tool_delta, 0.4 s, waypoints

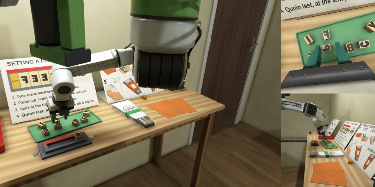R -330 477 799, -29 88 39, 81 0 59, 42. Base. Camera 539, 2 39 92, 100 -6 0

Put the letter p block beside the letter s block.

R506490509497501503500 B500500500
